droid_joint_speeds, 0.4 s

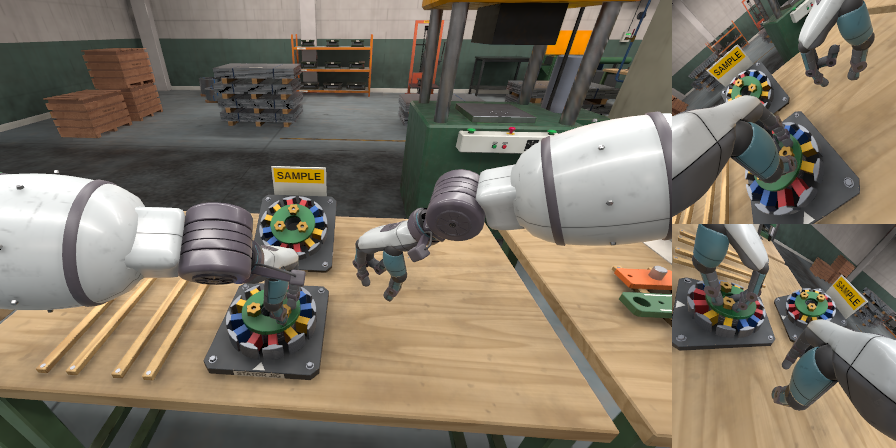R joints 142 39 -125 110 84 -30 24, 719 -46 75, 0 0 -100, 64 76 0, 22, tips 22 29 153, 22 87 155, 9 55 93. L joints 127 54 -105 130 51 -69 78, 645 136 77, 0 0 -100, -99 12 0, 14, tips 27 -37 153, 34 -74 155, 7 -70 153. Torso joints 397. Base. Head 4 32. Camera 238 7 520, 85 6 -53, 7 -100 0

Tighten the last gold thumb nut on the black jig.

[0.00, 0.00, 0.00, 0.00, 0.00, 0.00, 0.00, 0.82, 0.000, 0.000, 0.000, 0.000, 0.000, 0.000, 0.000, 0.000, 0.000, 0.00, 0.01, 0.00, 0.00, 0.01, 0.03, -0.05, 1.00, -0.007, 0.000, -0.002, 0.000, 0.000, 0.000, -0.001, -0.002, 0.002, 0.000, 0.000, 0.000, 0.000, 0.00, 0.00]
